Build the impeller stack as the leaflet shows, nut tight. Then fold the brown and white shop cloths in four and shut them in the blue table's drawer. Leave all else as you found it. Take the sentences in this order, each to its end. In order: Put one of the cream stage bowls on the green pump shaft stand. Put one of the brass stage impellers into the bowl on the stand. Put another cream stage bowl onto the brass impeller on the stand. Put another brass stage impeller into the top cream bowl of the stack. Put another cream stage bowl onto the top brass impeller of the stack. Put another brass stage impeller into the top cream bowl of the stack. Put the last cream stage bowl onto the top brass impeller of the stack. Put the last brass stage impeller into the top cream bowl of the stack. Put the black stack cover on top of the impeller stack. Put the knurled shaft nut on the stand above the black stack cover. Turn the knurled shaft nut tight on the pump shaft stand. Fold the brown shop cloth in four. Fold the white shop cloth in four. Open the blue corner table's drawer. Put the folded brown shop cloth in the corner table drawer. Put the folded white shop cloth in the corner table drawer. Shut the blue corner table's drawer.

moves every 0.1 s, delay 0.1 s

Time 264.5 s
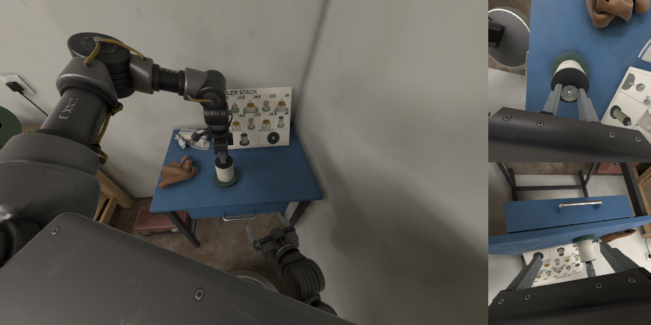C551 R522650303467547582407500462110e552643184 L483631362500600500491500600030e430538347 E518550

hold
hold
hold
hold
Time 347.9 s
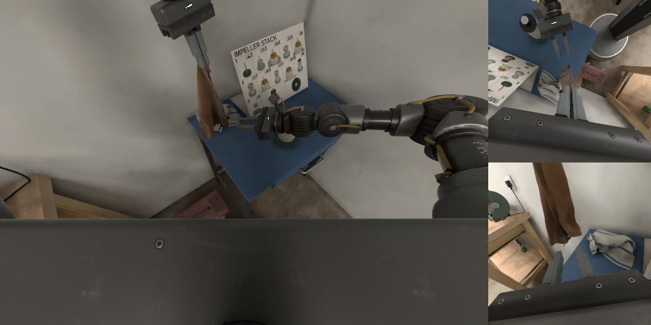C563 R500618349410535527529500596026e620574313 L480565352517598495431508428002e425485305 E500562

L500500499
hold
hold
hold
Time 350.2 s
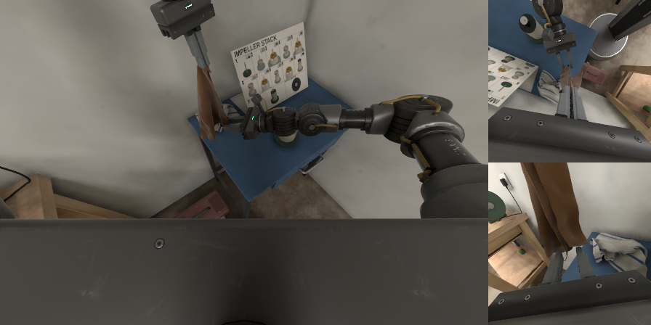C563 R488621353410535527529500596026e608579318 L480565352517598495430508429002e425485305 E500562

R497501501
hold
hold
hold
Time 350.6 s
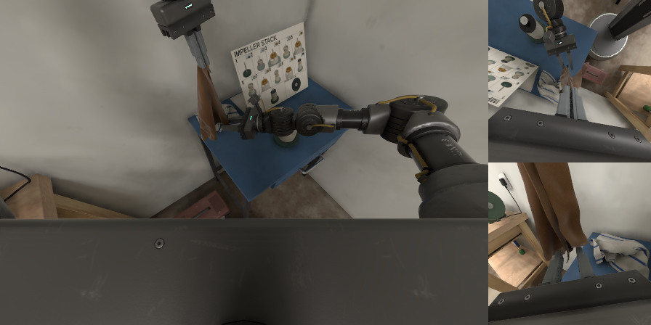C563 R486622353410535527529500596026e607579318 L480565352517598495430508429002e425485305 E500562

R501500500500500500493
hold
hold
hold
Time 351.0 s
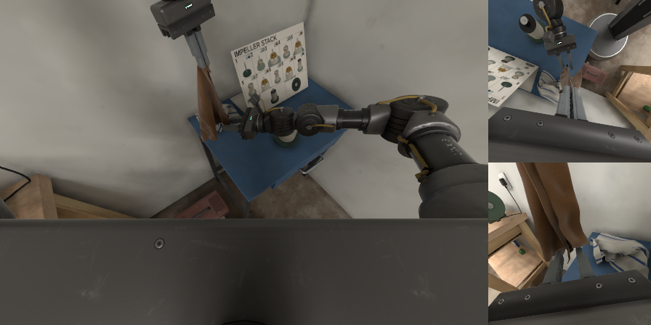C563 R487622353410535527529500596019e607579318 L480565352517598495430508429002e425485305 E500562

R500500499500500500493
hold
R500499500500500500496
hold
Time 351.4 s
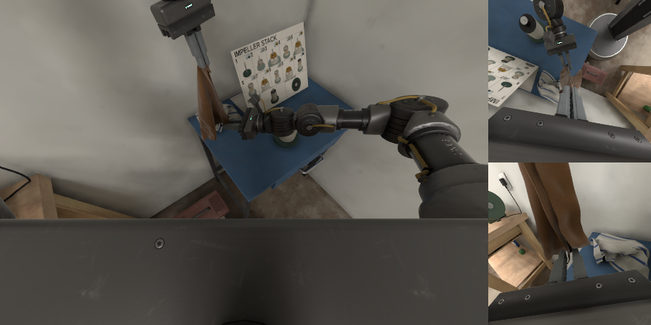C563 R487622353410535527529500596006e607579318 L480565352517598495430508429002e425485305 E500562

R500500500500500500497
hold
hold
hold
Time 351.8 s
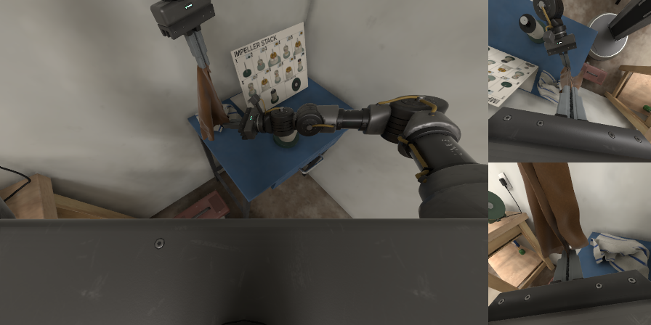C563 R487622353410535527529500596002e607579318 L480565352517598495430508429002e425485305 E500562

hold
R500499500500500500504
hold
hold
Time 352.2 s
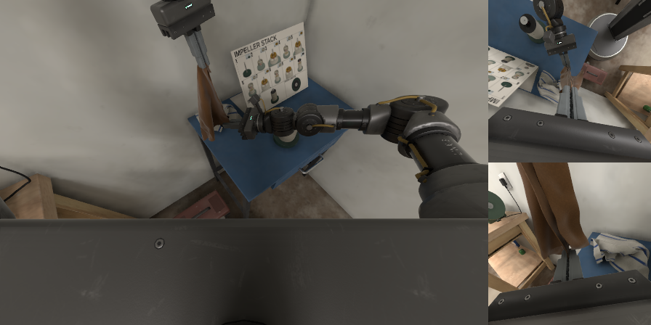C563 R487622353410535527529500596002e607579318 L480565352517598495430508429002e425485305 E500562

hold
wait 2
R502499499500500499500 L500500501500499500500
R505498498500500498500 L500500502500497500500
R511495497499501496500 L501500503500493500500
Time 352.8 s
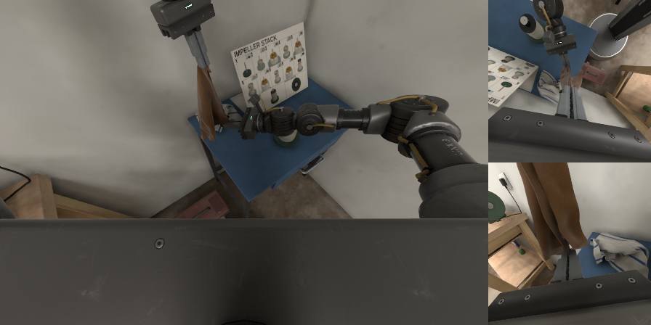C563 R487622353410535527529500596002e607579318 L480565352517598495431508428002e425485305 E500562

R516493496498502495500 L502499504500490499500
R521491494497502493500 L502499505500487499500
R525489493497502491500e515470500 L502500506500485499500
R526488492497502490500 L503501506500485499500
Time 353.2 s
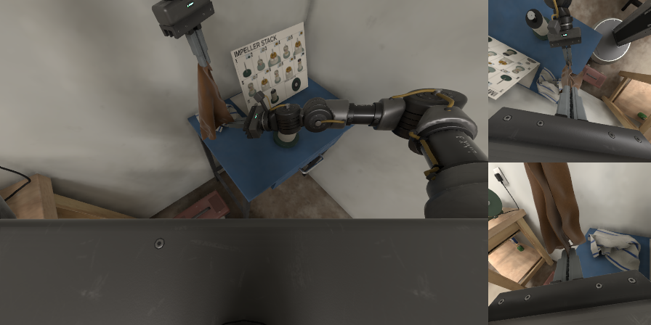C563 R493619351413541528531500595002e612573318 L480565354518598497440509420002e424486306 E500562

R526488493496503489500 L504501507500485498500
R526488492495504489500 L504502508501484497500
R525488491495506488500 L505503508501484497500
R525487490495507488500 L506505508501484496500
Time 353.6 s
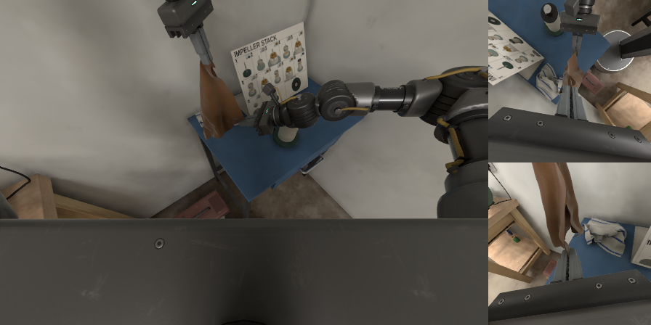C563 R503614348421555529535501594002e618560317 L482566357521598501459510409002e423488308 E500562

R524487490494507487500 L507506508500484496500
R525487491494508487500 L507506508500484496500
R525486490494508487500 L507506509501484496500
R524486490493508487500e491454500 L507507510501484495500
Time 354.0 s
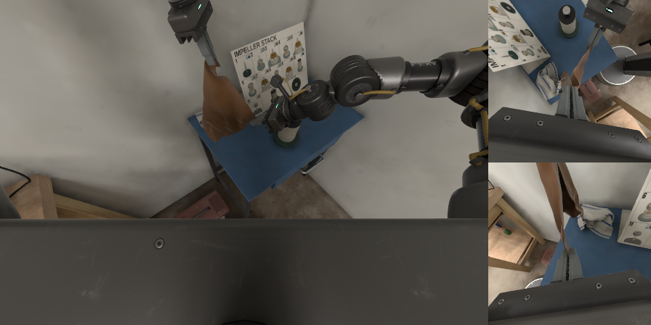C562 R513609344434569531544501590002e619546317 L484568360525597507481512403002e421492310 E500562

R522486490493508486500 L508508509501484495500
R520487490492509486500 L509510510500485495500
R518488490491510487500 L511513511500484494500
R516489491491510487500 L513514512500484493500
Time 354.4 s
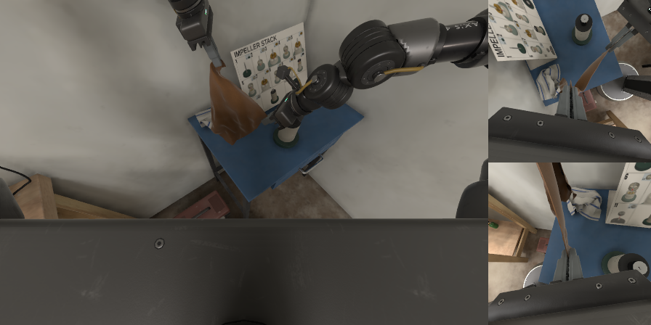C562 R523604340451582531554501584002e615529317 L488572364529595513503513401002e420497313 E500562

R514489491490510487500 L513516512500484493500
R513488491490511487500 L513516512500484493500
R513488491490511488500 L513517511500484493500
R511489491490510488500 L513518511500484493500
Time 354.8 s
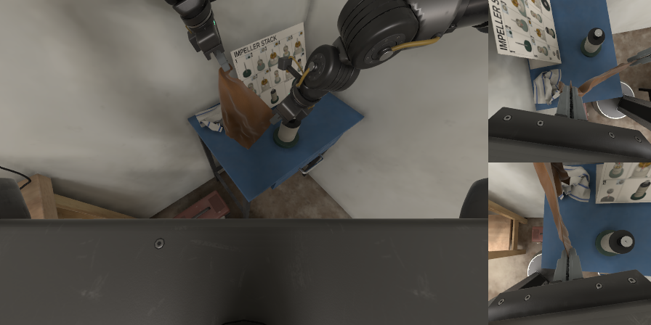C563 R529599336470592525566501575002e607515316 L493578369534592520526511404002e419503317 E500562

R509491492490509489500 L513521511499485494500
R506494495490509490500 L513522511498487494500
R504496497490508492500 L512523510498489493500
R502497497491507493500 L510522509499490494500e503518508
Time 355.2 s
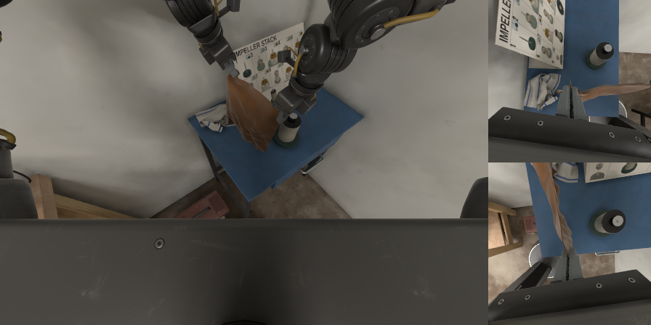C562 R533596334487598515575500566002e599508316 L498586373537589525546506411002e421511322 E500562

R501497497493506494500 L508519507499492495500e503514506
R501498498495505495500 L506513504499494496500
R501498498497503497500 L504508502499496497500
L502504501
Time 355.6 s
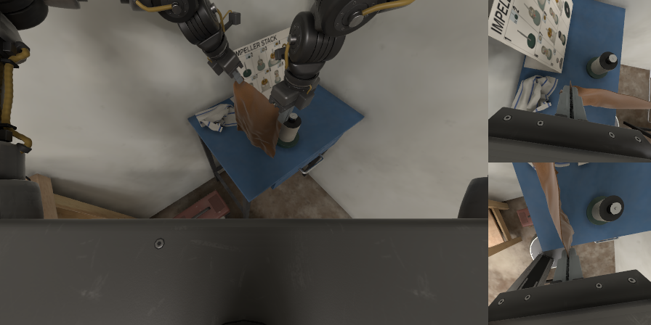C563 R533594333496600505581500559002e593505317 L502593376540587528556501417002e422517325 E500562

hold
hold
R500500500
hold
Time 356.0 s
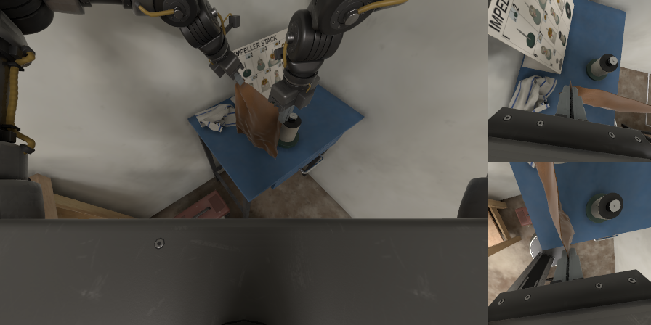C563 R533594332497600504581500558002e592505317 L502594376541587528558500418002e422519325 E500562

hold
hold
hold
hold
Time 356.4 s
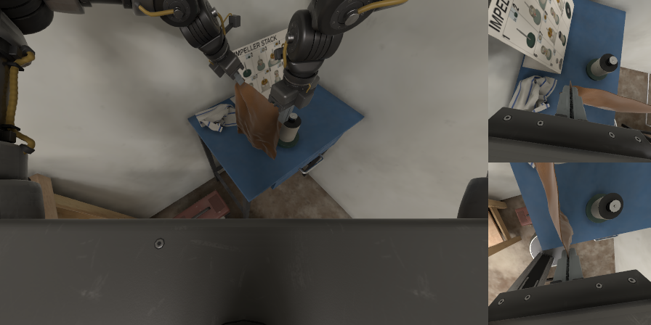C563 R533594332497600504581500558002e592505317 L502594376541587528557500418002e422518325 E500562

hold
hold
hold
hold
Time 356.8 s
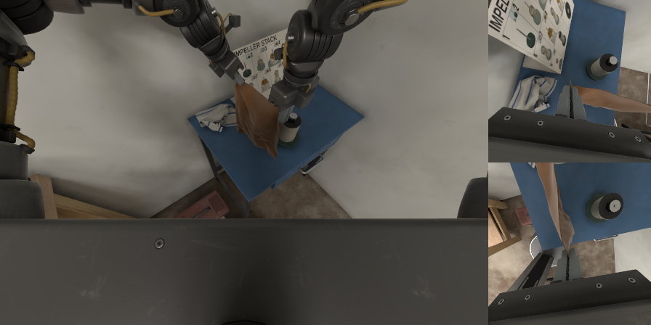C563 R533594332497600504581500558002e592505317 L502594376541587528557500418002e422518325 E500562

hold
hold
hold
hold
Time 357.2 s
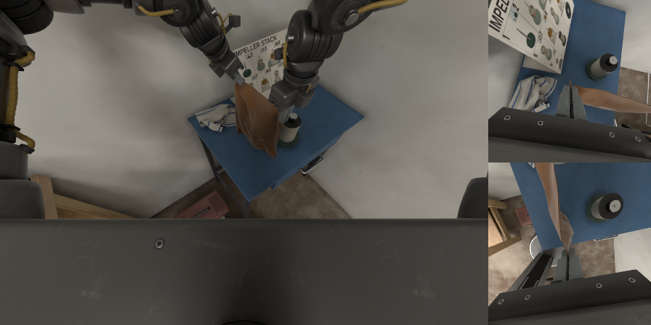C563 R533594332497600504581500558002e592505317 L502594376541587528557500418002e422518325 E500562

hold
hold
hold
hold
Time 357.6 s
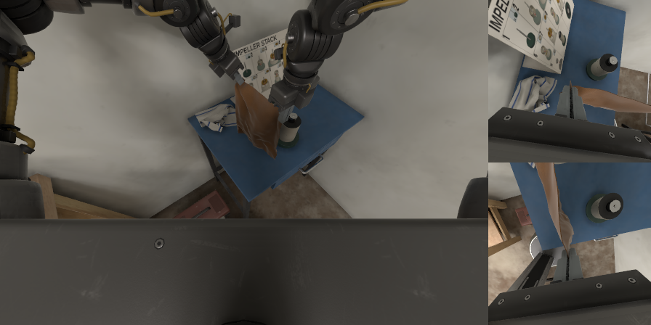C563 R533594332497600504581500558002e592505317 L502594376541587528557500418002e422518325 E500562

hold
R500503499499500499500 L500503500
R500507499 L500507500
R499514498498500499500 L499514499
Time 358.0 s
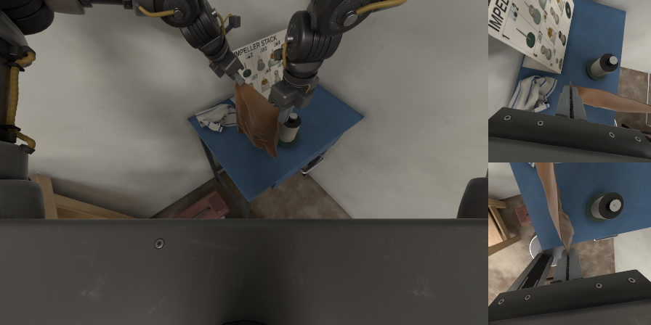C562 R533595332498600503581500558002e592505317 L502595376541587528557500418002e422519325 E500562

R499519498498500498500e491509507 L498519498
R497524496498500497500e486511509 L495524497
R493526494e484514510 L492525495
R490526491500501498500 L489526492
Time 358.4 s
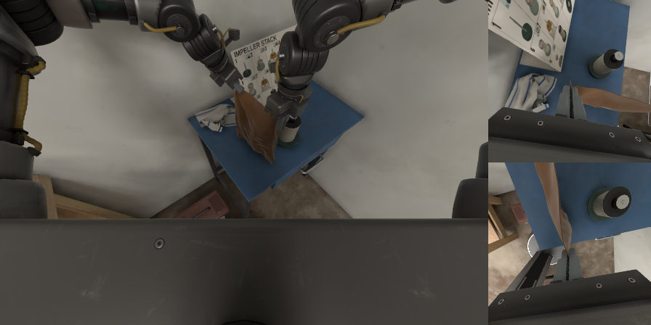C563 R532603331500600501581499558002e588509320 L501603375541587528557500418002e421523326 E500562

R488525490501500497500 L487525490
R486524489502500497500 L486525489
R485524489502500498500 L485524489
R484524488502500498500 L485523489
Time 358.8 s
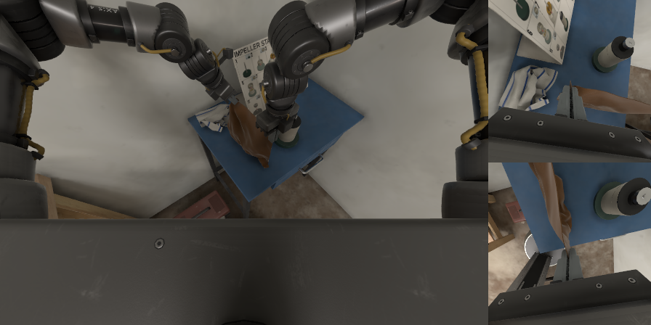C562 R528613327504600502581495558002e580515324 L496613372541587528558500418002e416529327 E500562

R484523488 L484523489
R484522488 L483523488
R483522487 L482522487
R483521487 L483521487
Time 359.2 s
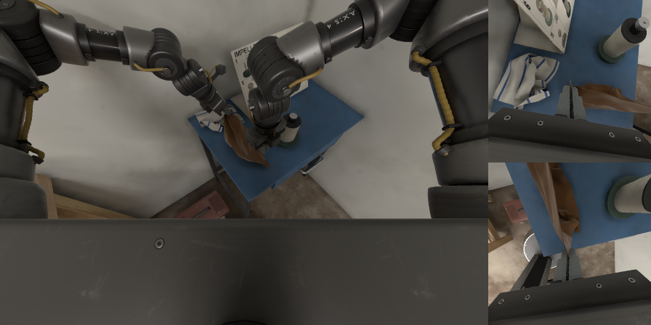C563 R521623323506600503581493558002e570522327 L489623367541587528558500418002e410535326 E500562

R483521487 L483521487
R482522487 L482522487
R482522486 L482522487e486510495
R482521486 L482521487e485510494
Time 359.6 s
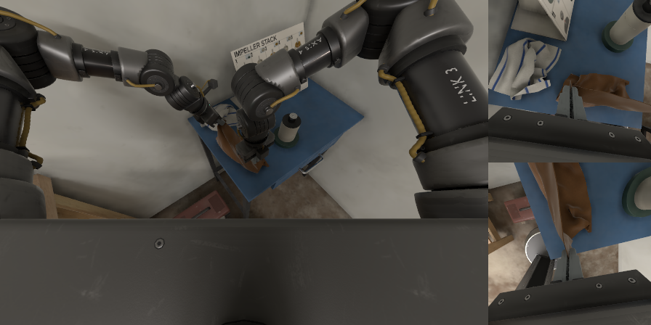C563 R514632317506600503581493558002e561530329 L482631362541587528558500418002e403541324 E500562

R482520486500500501500e477515499 L481520486
R481519486 L481520485
R480518486499500502500 L480518486
R480518485498500502500 L480519486
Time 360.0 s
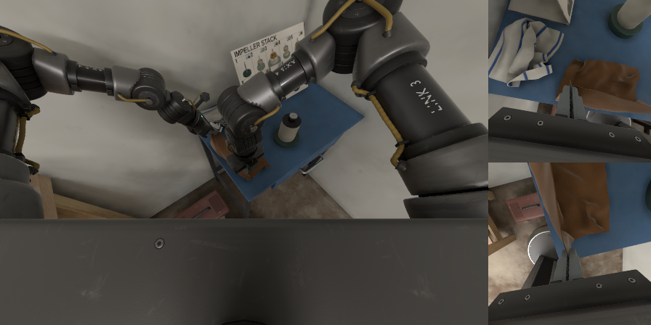C562 R506639312505600503581494558002e551536329 L474639357541587528557500418002e396545321 E500562

R481519485498500503500 L480518486
R480518486499500503500 L480518485
R480517485499501503500 L480517485
R479515484498500502500 L479516484
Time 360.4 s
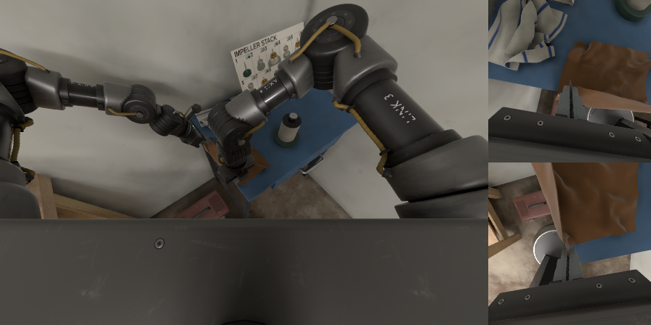C563 R498647306501600501581498558002e544544328 L466647351541587528557500418002e388551317 E500562

R479515484498500502500 L479515484
R480513485498500502500e487520495 L480513485e480516483
R483510487499500502500e492523496 L483510488e480515483
R488506491500500502500e495519497 L487507491
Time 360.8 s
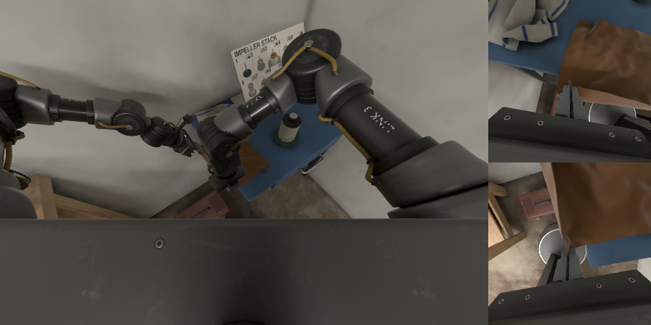C562 R490653300499600498581502558002e538552326 L458653345541587528557500418002e381556311 E500562

R492504494e496509498 L492504494
R496502497
hold
hold
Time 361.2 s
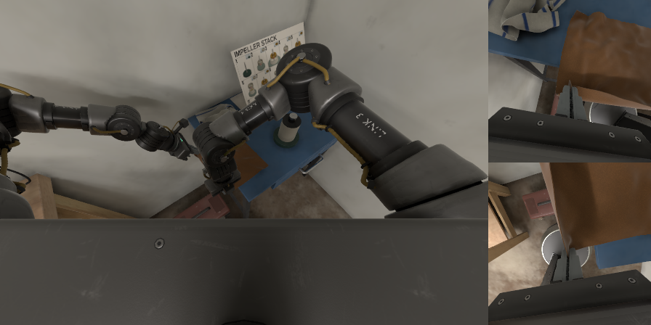C562 R487654298498600498581503558002e536557325 L455654343541587528557500418002e376559308 E500562

R501500500499500500500 L500500500
hold
hold
R501498501 L501498501
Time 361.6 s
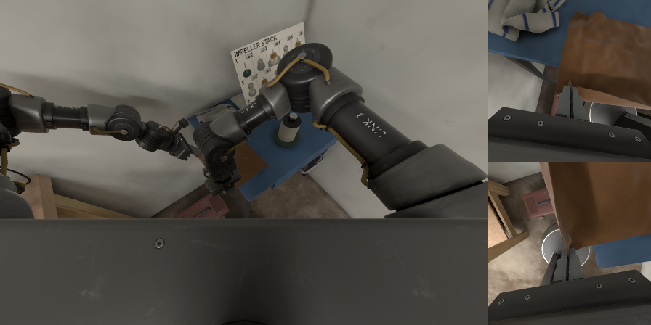C563 R487654298498600497581503558002e536557325 L455654343541587528557500418002e376559308 E500562

R502495502 L503495502500500501500
R505490504500500501500 L505490504499500502500
R507487506499500502500 L508487505
R510483508 L510483507498500502500
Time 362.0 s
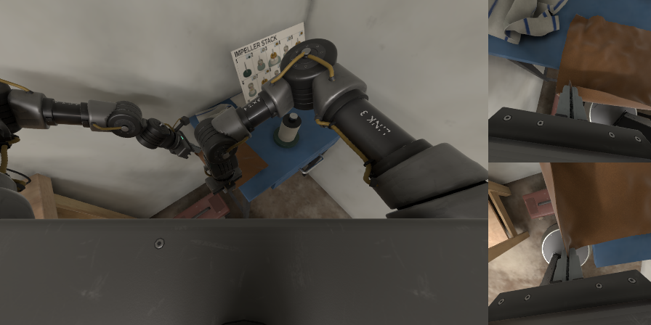C562 R489652299497600498581504558002e538555326 L457652344540587528557500418002e378557309 E500562

R512482509498500502500 L512482509498500503500
R514482511498500502500 L514482511497500504500
R515485511498500503500 L515484511497499504500
R516486512497501503500 L517486512498500504500
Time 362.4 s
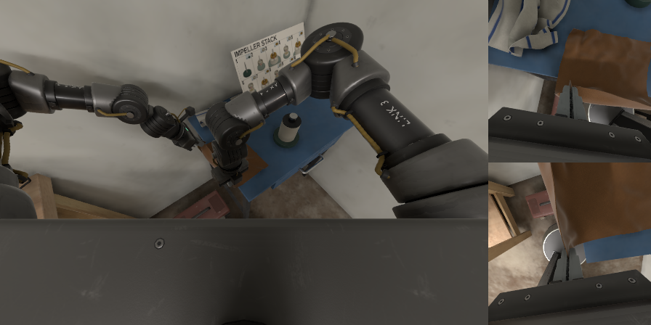C562 R493645303494600495581508558002e546550328 L461645348536590525557500418002e384551314 E500562

R517488513497501504500 L518488512498500504500
R518491513497500504500 L519491513497500504500
R519494513497500504500 L519493513497500504500
R519497514497500504500 L519497514497500504500
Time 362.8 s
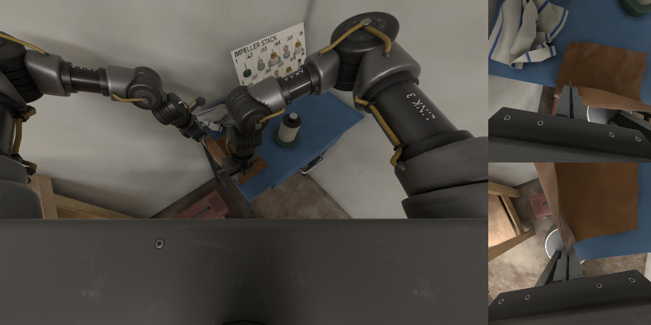C562 R501640309488599491581515557002e563547331 L469640353531593521558500418002e396545322 E500562

R519501514497500504500 L519500514498500504500e531495514
R520504514497500504500 L519504513498500504500e532496513
R520507513497500504500 L519507513497500504500
R519508513497500504500 L519509513497500504500
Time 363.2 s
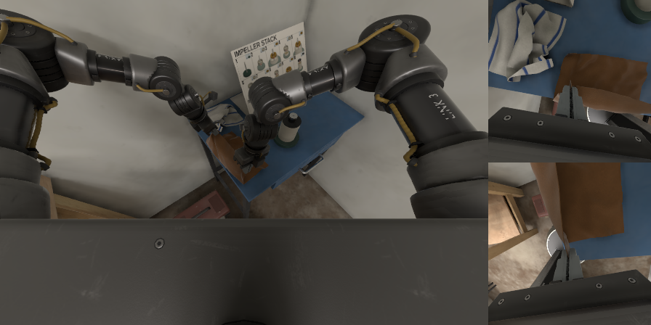C563 R508641314483598487580521557002e573548331 L476641358526595519557500418002e406544326 E500562

R518510513497500504500 L519510513497500504500
R517512513497500504500 L518512512498500504500
R517514512498500503500 L516514512498499504500
R516516511498500503500 L515515511497499504500
